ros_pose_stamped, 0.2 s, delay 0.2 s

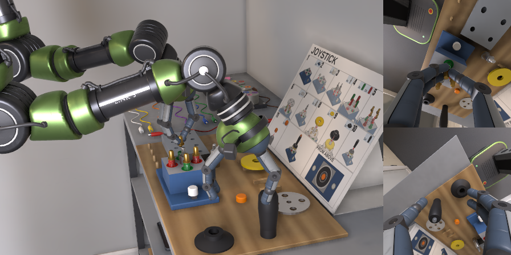R 523 -329 141, -6 3 -100, -87 49 7, 76, tips 0 -47 146, 12 46 147, -12 46 147. L 482 -4 128, -6 -9 -99, 93 35 -9, 2, tips 0 11 145, 12 -5 145, -12 -11 147. Base. Camera 272 -1111 601, 20 91 -37, 97 -23 -6
right_pose: {position: {x: 0.5229, y: -0.3294, z: 0.1410}, orientation: {x: 0.502, y: -0.864, z: -0.029, w: 0.018}}
right_gripper: {position: 0.0765}
right_thumb: {thumb_x: 0.0000, thumb_y: -0.0473, thumb_z: 0.1456}
right_index: {index_x: 0.0115, index_y: 0.0462, index_z: 0.1467}
right_middle: {middle_x: -0.0115, middle_y: 0.0463, middle_z: 0.1465}
left_pose: {position: {x: 0.4816, y: -0.0042, z: 0.1280}, orientation: {x: 0.567, y: 0.822, z: -0.055, w: 0.001}}
left_gripper: {position: 0.0017}
left_thumb: {thumb_x: 0.0000, thumb_y: 0.0108, thumb_z: 0.1450}
left_index: {index_x: 0.0115, index_y: -0.0049, index_z: 0.1449}
left_middle: {middle_x: -0.0115, middle_y: -0.0111, middle_z: 0.1472}
base: {forward: 0.0000, left: 0.0000, turn_left: 0.000}

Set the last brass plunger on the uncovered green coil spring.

right_pose: {position: {x: 0.5229, y: -0.3293, z: 0.1410}, orientation: {x: 0.502, y: -0.864, z: -0.029, w: 0.018}}
right_gripper: {position: 0.0769}
right_thumb: {thumb_x: 0.0000, thumb_y: -0.0476, thumb_z: 0.1454}
right_index: {index_x: 0.0115, index_y: 0.0466, index_z: 0.1465}
right_middle: {middle_x: -0.0115, middle_y: 0.0464, middle_z: 0.1465}
left_pose: {position: {x: 0.4811, y: -0.0040, z: 0.1202}, orientation: {x: 0.567, y: 0.822, z: -0.054, w: 0.010}}
left_gripper: {position: 0.0000}
left_thumb: {thumb_x: 0.0000, thumb_y: 0.0067, thumb_z: 0.1436}
left_index: {index_x: 0.0115, index_y: -0.0048, index_z: 0.1448}
left_middle: {middle_x: -0.0115, middle_y: -0.0048, middle_z: 0.1453}
base: {forward: 0.0002, left: 0.0000, turn_left: 0.000}
